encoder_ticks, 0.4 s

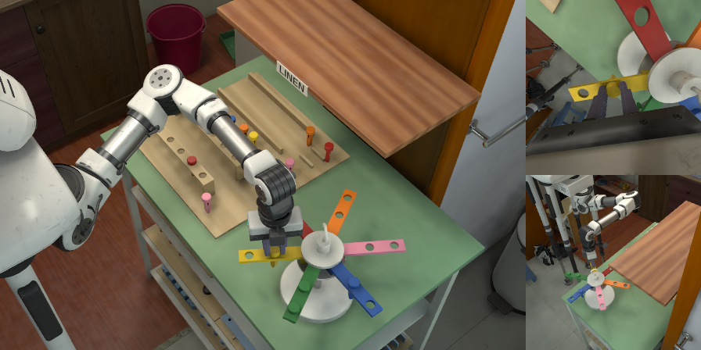R joints -22 107 83 113 72 89 28, 591 -271 191, 1 -2 -100, 87 -50 2, 23. Torso joints 631. Camera 84 -879 1411, 39 50 -77, 80 -60 1
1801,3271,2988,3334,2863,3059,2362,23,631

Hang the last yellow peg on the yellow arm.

1801,3276,2979,3330,2855,3066,2364,33,631
